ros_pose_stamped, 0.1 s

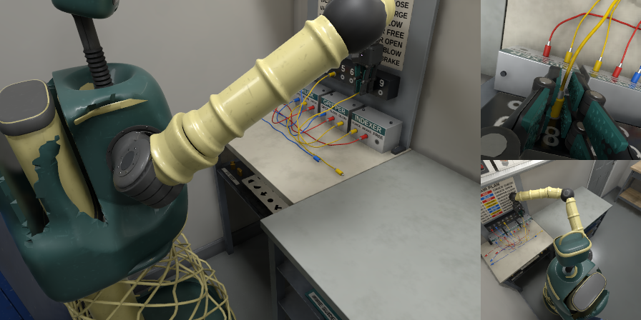R 837 -85 1076, 0 -1 -100, -1 100 -1, 12. Base. Camera -24 -911 1585, 35 75 -56, 88 -47 -9
pose: {position: {x: 0.8370, y: -0.0848, z: 1.0763}, orientation: {x: 0.007, y: -1.000, z: 0.003, w: 0.001}}
gripper: {position: 0.0118}
base: {forward: 0.0000, left: 0.0000, turn_left: 0.000}

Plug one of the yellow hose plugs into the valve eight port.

pose: {position: {x: 0.8353, y: -0.0844, z: 1.0771}, orientation: {x: 0.007, y: -1.000, z: 0.003, w: -0.004}}
gripper: {position: 0.0003}
